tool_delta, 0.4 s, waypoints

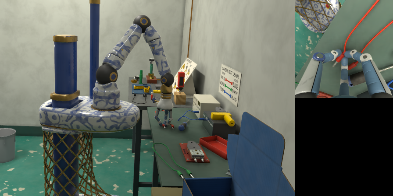R 121 557 1620, -1 100 0, 97 1 23, 10, tips 0 -16 146, 8 6 145, -10 8 146. Base. Camera 573, 1 25 97, 100 -5 0

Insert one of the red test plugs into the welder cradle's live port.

R499503470500500495490t500512494i489494493m512491492
